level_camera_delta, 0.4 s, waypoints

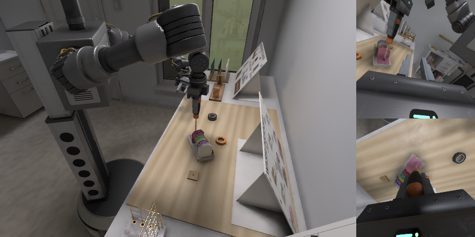R 70 452 699, 0 100 -1, 39 1 92, 29. L 6 456 860, -29 3 -96, -93 -25 27, 26. Base. Camera 641, -1 59 81, 100 2 0

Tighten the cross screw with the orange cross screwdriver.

R501504500500617500486 L501501500500500500500 B500500500
